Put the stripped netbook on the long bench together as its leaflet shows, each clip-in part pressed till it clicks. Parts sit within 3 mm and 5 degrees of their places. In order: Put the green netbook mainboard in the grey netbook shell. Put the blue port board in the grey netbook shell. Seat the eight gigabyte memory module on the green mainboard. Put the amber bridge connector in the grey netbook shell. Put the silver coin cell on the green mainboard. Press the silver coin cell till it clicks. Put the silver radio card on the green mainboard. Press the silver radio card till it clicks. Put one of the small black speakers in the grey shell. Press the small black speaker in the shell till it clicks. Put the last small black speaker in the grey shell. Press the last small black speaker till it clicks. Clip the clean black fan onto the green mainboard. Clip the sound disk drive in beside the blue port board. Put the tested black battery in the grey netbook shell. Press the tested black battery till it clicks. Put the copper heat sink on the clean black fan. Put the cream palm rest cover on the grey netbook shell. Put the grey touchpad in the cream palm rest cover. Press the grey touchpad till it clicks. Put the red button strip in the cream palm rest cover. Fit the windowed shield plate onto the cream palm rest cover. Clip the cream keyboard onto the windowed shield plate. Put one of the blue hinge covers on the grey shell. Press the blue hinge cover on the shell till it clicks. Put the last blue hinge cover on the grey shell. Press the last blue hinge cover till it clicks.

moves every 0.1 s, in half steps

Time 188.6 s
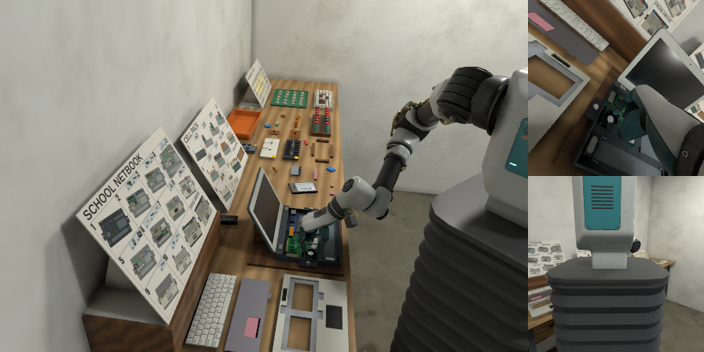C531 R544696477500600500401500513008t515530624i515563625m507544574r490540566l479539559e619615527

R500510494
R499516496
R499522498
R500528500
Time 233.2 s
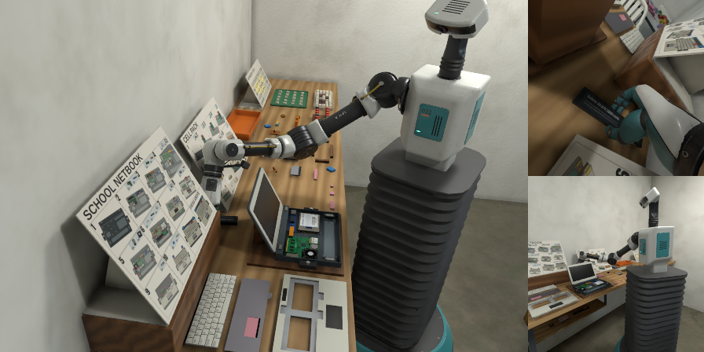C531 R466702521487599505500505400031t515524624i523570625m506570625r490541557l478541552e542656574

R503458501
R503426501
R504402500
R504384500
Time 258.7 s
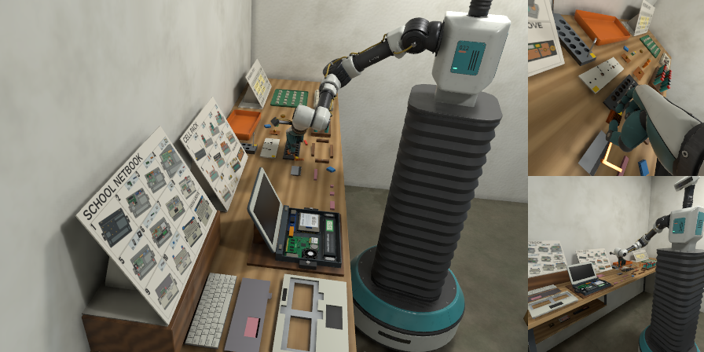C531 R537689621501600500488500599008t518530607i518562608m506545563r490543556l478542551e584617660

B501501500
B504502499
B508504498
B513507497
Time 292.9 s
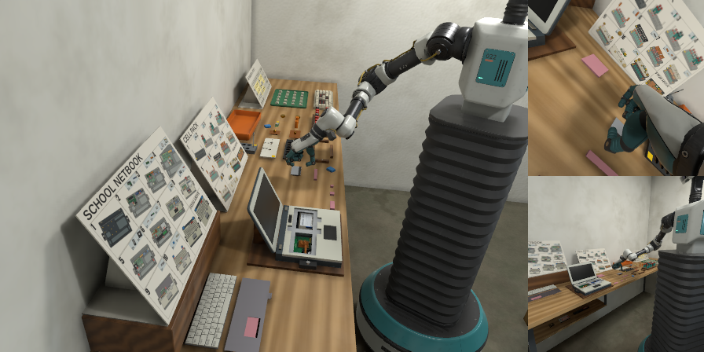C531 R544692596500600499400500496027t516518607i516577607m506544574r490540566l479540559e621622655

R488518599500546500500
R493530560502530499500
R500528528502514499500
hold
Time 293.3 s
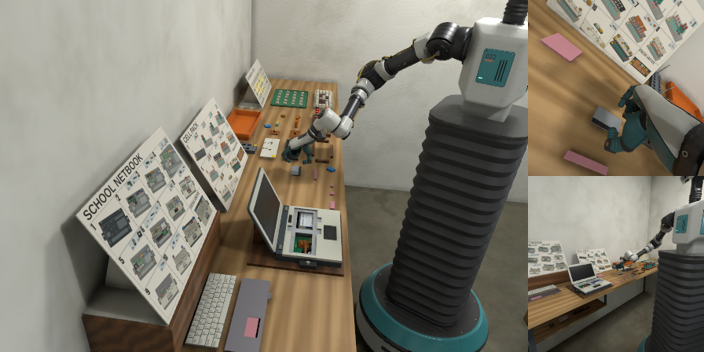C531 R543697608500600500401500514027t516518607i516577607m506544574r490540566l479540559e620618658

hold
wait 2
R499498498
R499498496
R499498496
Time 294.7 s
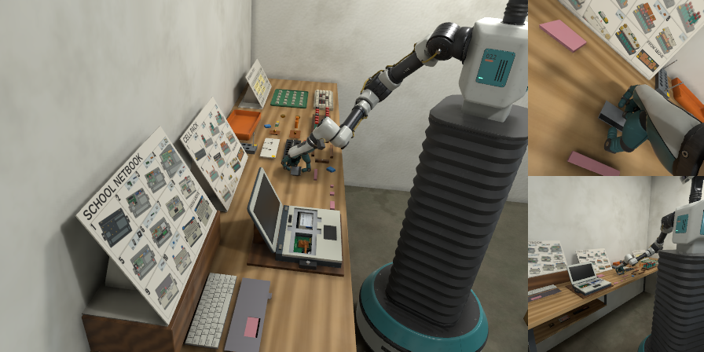C531 R543705607500600500401500514027t516518607i516577607m506544574r490540566l479540559e626628653

hold
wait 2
Rt501505500i501495501
R499496498
Ri500495500
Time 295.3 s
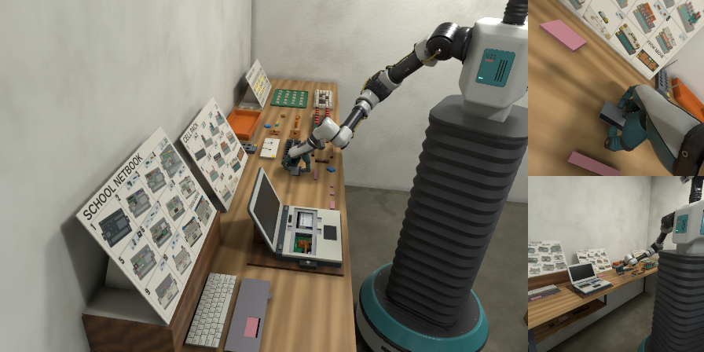C531 R543705608500600500401500514022t517521607i517573608m506544574r490540566l479540559e626628652

Ri500495500
Rt499500499i500497498
Rt499501499i500496498m500500498r500501498l500500499
R501498497m500500497r500500497l500500498
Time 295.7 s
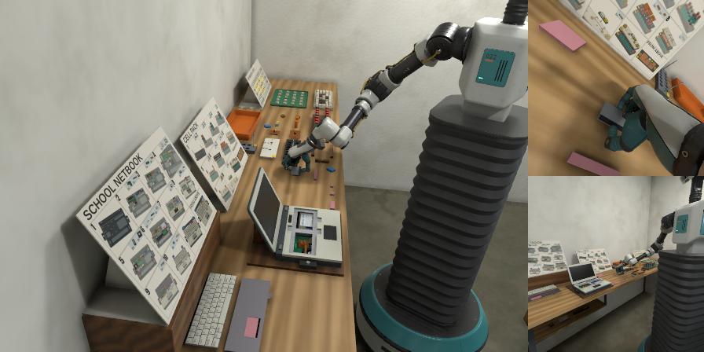C531 R542705608500600500401500514021t516521607i517571607m506544574r490540565l479540559e626628652

Rt501505499i501495499m500500497r500500497l500500497
Rt501506499i501494499m500500497r500500497
Rt501506498i501493498m500500497r500500497l501501498
Rt500507498m500500497r500500497l501501498
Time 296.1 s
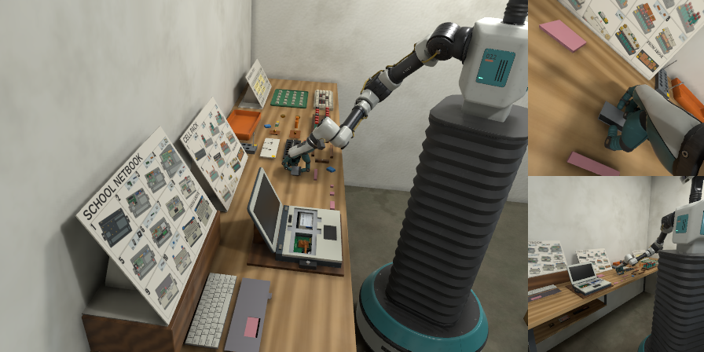C531 R543705608500600500401500514021t517521607i517571608m506544569r490540561l479540556e626628652

Rt500508497i501492497m500500497l500501498
Rt500509497i501491497m500500497r500501498l500500498
hold
Rm500500497r500501498l500501498
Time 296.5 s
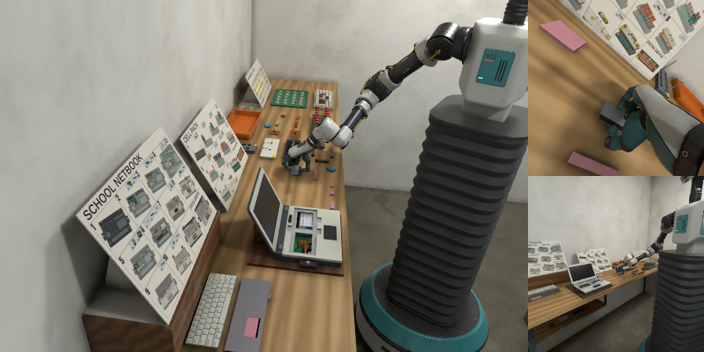C531 R543705607500600500401500514021t517521607i517571608m506544565r490541559l479541553e626628652

hold
hold
R501476497m500501499r500501499l500500499
R504452494
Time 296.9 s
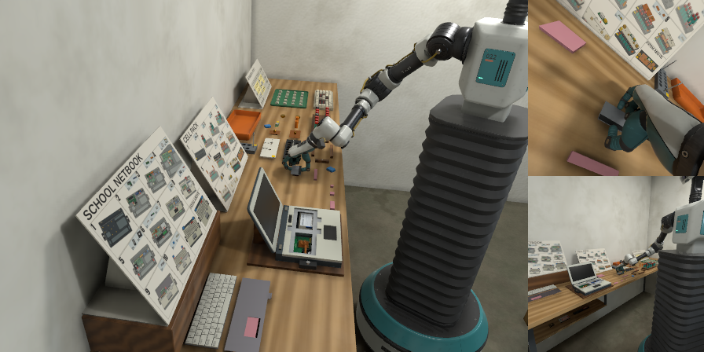C531 R543703608500600500401500514021t517521607i517571608m506544563r490542557l478542551e626627653

R516426479
R536420459r499501499
R561440430501500497500
R584468409
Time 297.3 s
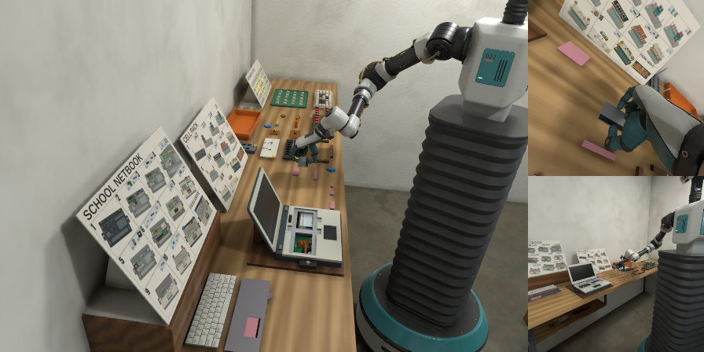C531 R550691599500600500401500514022t517521607i517571608m506545563r490543556l478542551e622619658

R594492397
R595496394499502498500
R582496405
R566496424
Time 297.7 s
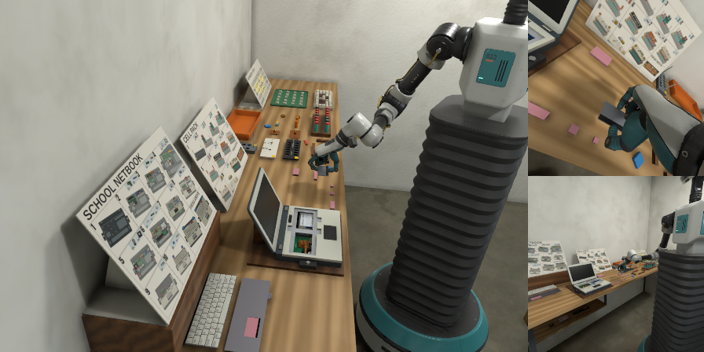C531 R565691583501600500401501515022t517521607i517571608m506545563r490543556l478542551e641641642

R538498454
hold
R503498497
R500498500499500498500
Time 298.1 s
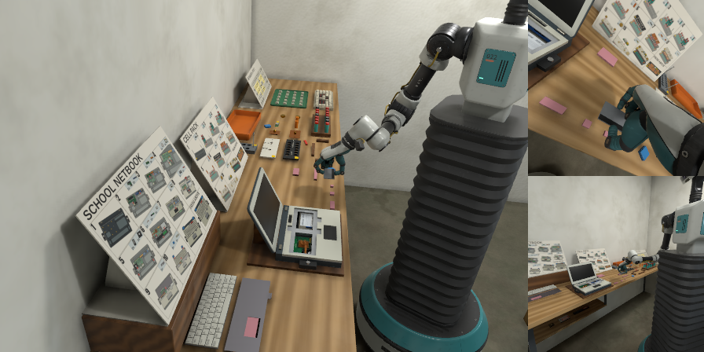C531 R570690577501600500401501515022t517521607i517571608m506545563r490543556l478542551e647646635

hold
hold
hold
B502501500
B507504500
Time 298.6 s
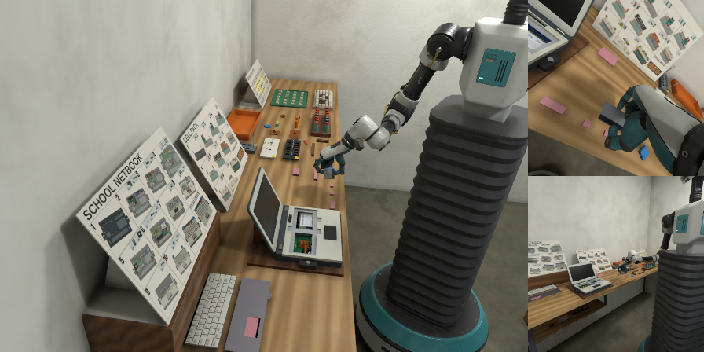C531 R570690577502600500401502515022t517521607i517571608m506545563r490543556l478542551e647646635

B515509500
B524514500
B532519500
B539523500
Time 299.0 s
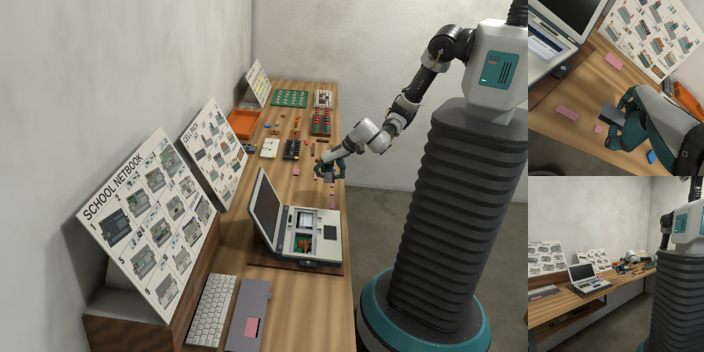C531 R569690567502600499401502515022t517521607i517571608m506545563r490543556l478542551e646647624

B544526500
B548528500
B552531500
B553532500
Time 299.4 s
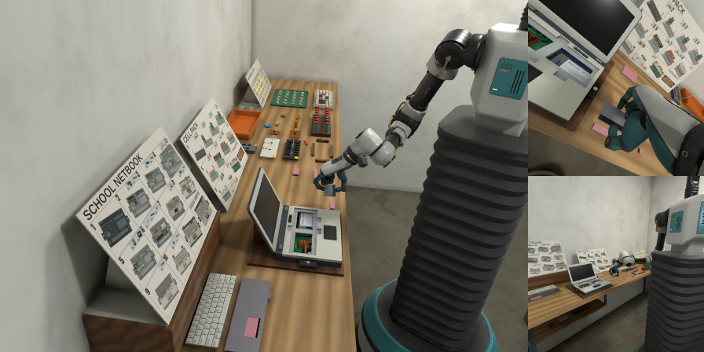C531 R566690544502600500401502515022t517521607i517571608m506545563r490543556l478542551e643646602

B554532500
B553531500
B551530500
B546527500
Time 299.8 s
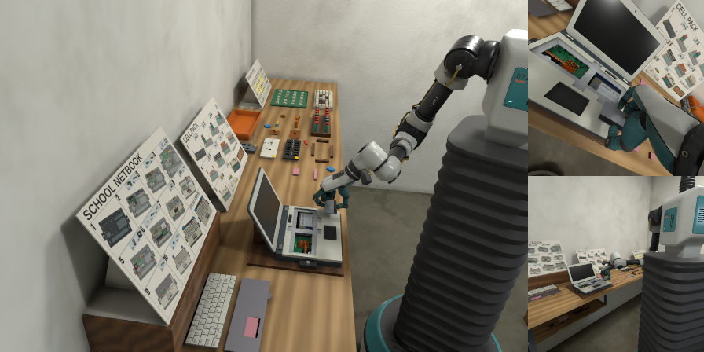C531 R563690519502600500401502515022t517521607i517571608m506545563r490543556l478542551e640646577

B543525500
B536521500
B530518500
B521513500
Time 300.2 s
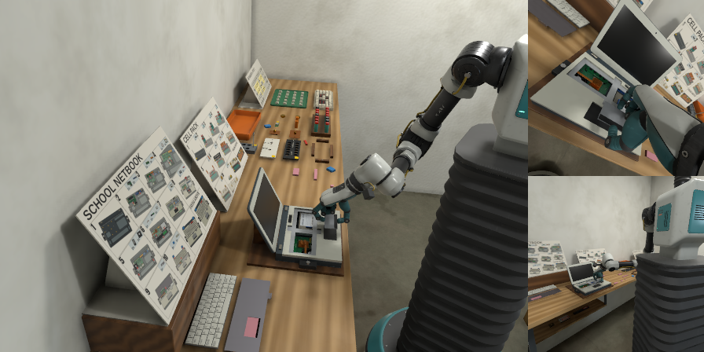C531 R561691501502600500401502515022t517521607i517571608m506545563r490543556l478542551e637646559

B514508500
hold
hold
hold
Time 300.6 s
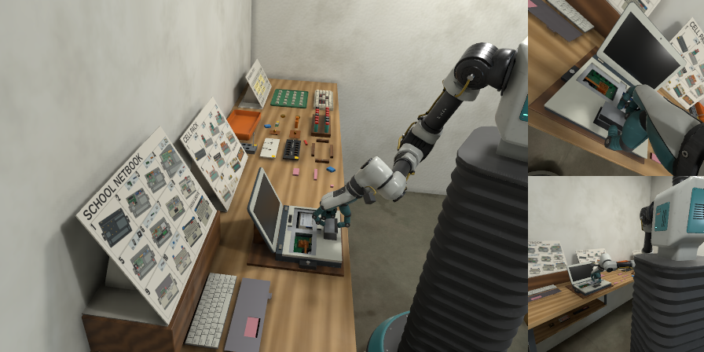C531 R560691497502600500401502515022t517521607i517571608m506545563r490543556l478542551e637646556

hold
hold
hold
hold
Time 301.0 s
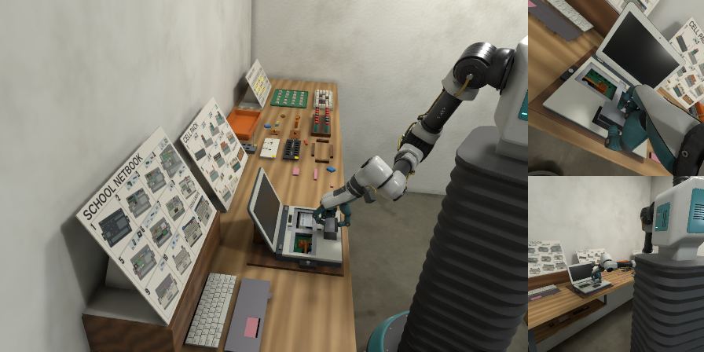C531 R561690497502600500401502515022t517521607i517571608m506545563r490543556l478542551e637646555

hold
hold
R501510504497500503500
R502522506495500504500
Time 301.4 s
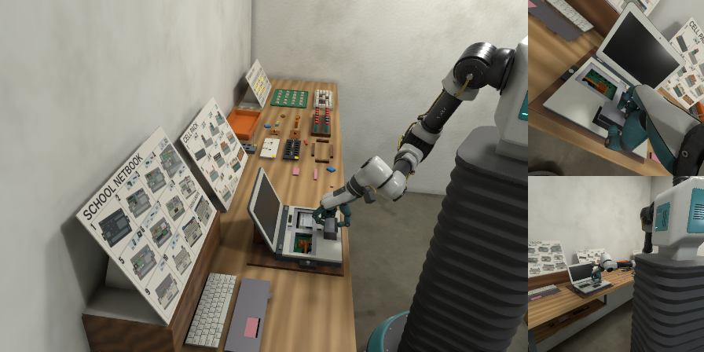C531 R560691497501600499401501515022t517521607i517571608m506545563r490543556l478542551e637646555

R504532505495500504500
R502528499
R501520497
hold
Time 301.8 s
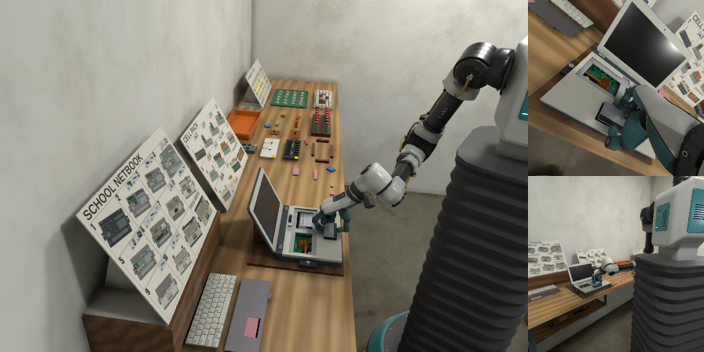C531 R561697498500600497401500515022t517521607i517571608m506545563r490543556l478542551e640646556

hold
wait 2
R501500497502500499500
R501502497
R501506497
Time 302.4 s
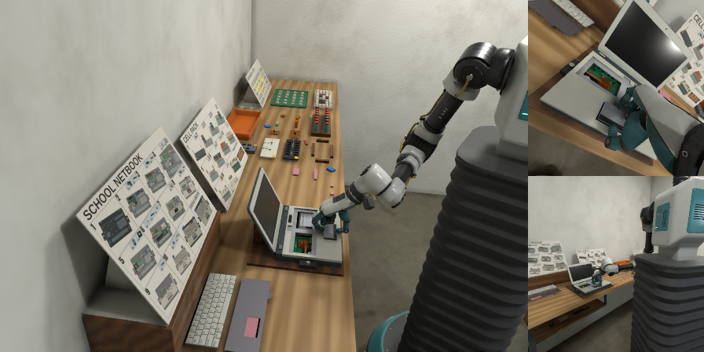C531 R561697498500600498401500515022t517521607i517571608m506545563r490543556l478542551e640647555

R501506497
R501506497
R501506497
R501498497
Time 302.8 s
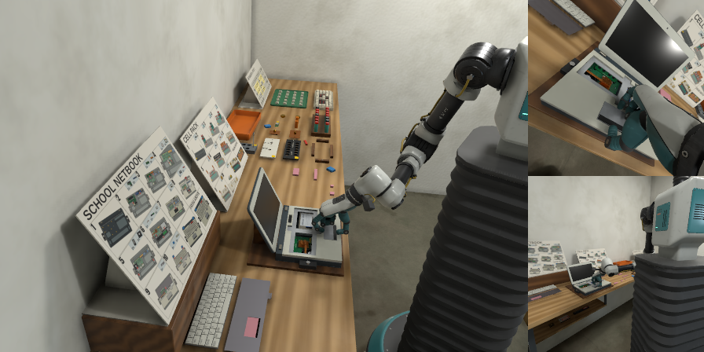C531 R561698498499600498401500515022t517521607i517571608m506545563r490543556l478542551e640647555

hold
hold
hold
hold
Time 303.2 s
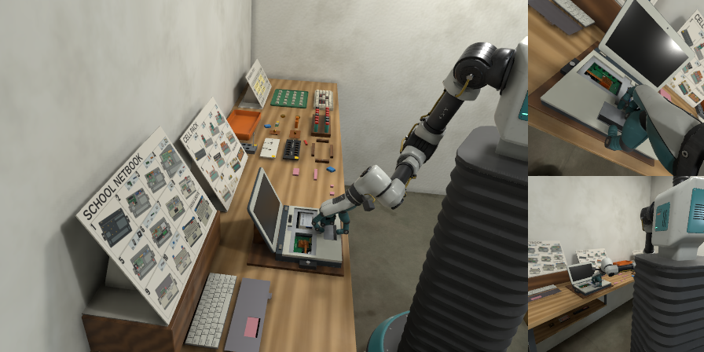C531 R561698498500600498401500515022t517521607i517571608m506545563r490543556l478542551e640647555

hold
Rt501507498i501493498
Rt500502499i500498499
Rt500499500i500501500
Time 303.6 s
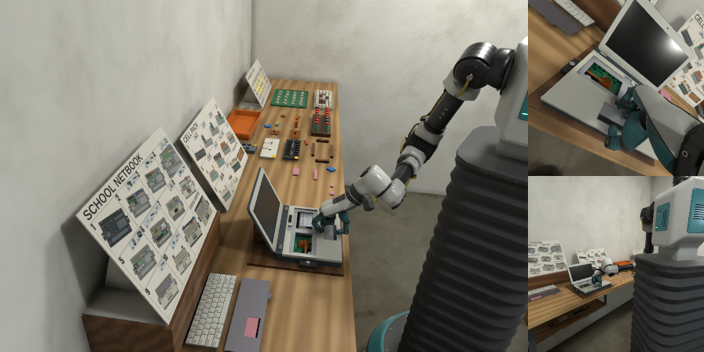C531 R561698498500600498401500515022t517521607i517571608m506545563r490543556l478542551e640647555

Rt499497500i499503500
hold
Rt500499500i500502500
R499496498502500499500
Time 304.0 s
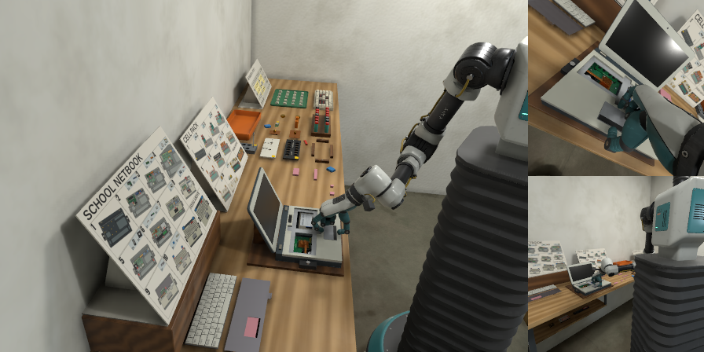C531 R561698498500600498401500515025t516519607i516573608m506545563r490543556l478542551e640647555

R494492500i500501500
R483488500502500499500
R472490500504498499500m500499505r500499502l501498502
R467494502m500498507r500498506l501498506
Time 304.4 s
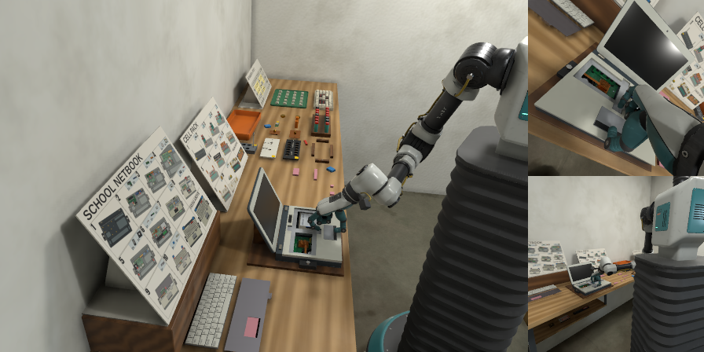C531 R557697498501600499401501514025t517519607i516574608m506544566r490542557l478540552e637646555

R475496501m500498507r500499504l500500504
R489496500503500501500m500500506r500500502l500500503
Rm500501504r500500502l500500502
Rm500501503
